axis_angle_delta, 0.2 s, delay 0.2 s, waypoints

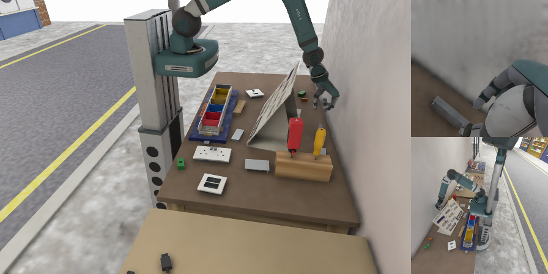R 611 81 147, -19 3 -98, 98 5 -19, 14, tips 15 26 124, 16 67 125, 6 44 74. Base. Camera 465 -1053 688, -26 80 -54, 96 29 -3

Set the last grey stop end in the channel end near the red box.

position: 1.1 0.1 -4.8; rotation: 0.16 -0.99 0.00 0.3; gripper: 1.5; thumb: 0.1 0.0 0.0; index: 0.0 0.0 0.0; middle: 0.0 0.0 0.0
base: 0.0 0.0 0.0
